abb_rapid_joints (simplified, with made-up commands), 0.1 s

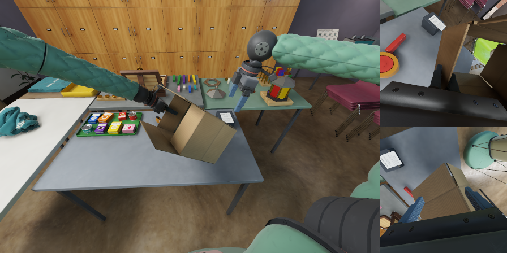R joints 116 78 -106 130 104 -83 -20, 567 -360 421, 6 20 -98, -95 31 0, 100. L joints 112 14 -138 94 14 29 99, 774 -143 262, -12 -76 -64, -95 -10 30, 11. Torso joints 746. Base. Camera 143 -31 750, 69 -22 -68, -31 -95 0
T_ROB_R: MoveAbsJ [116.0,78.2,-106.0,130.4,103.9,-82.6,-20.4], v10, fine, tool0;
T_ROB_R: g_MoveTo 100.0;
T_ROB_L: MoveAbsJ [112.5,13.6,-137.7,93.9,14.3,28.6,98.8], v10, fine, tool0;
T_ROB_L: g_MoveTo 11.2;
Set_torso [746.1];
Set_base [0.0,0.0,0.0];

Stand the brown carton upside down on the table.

T_ROB_R: MoveAbsJ [116.1,78.1,-105.9,130.4,103.9,-82.6,-20.4], v10, fine, tool0;
T_ROB_R: g_MoveTo 99.4;
T_ROB_L: MoveAbsJ [116.3,9.9,-139.4,93.4,6.7,29.1,103.9], v200, fine, tool0;
T_ROB_L: g_MoveTo 0.0;
Set_base [0.0,0.1,0.0];
